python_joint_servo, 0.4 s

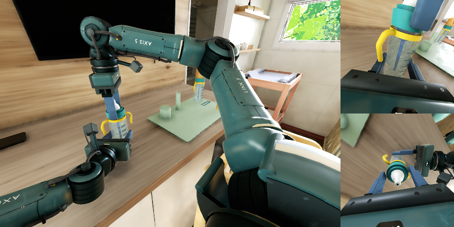R joints 126 44 -106 89 -65 100 -7, 468 -237 143, 0 0 -100, -78 62 0, 64. L joints 88 -1 -101 98 -1 -51 -84, 470 -238 48, 67 -73 -16, -74 -68 -1, 55. Torso joints 291. Base. Head -49 29. Camera 89 -68 336, 58 -66 -48, -75 -66 0
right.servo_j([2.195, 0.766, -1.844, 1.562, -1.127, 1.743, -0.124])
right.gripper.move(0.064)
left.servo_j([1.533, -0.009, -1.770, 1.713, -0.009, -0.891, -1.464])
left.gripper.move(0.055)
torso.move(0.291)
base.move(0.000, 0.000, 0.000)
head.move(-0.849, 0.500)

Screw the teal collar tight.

right.servo_j([2.161, 0.769, -1.796, 1.556, -1.149, 1.768, -0.488])
left.servo_j([1.531, -0.009, -1.773, 1.711, -0.010, -0.890, -1.464])
left.gripper.move(0.041)
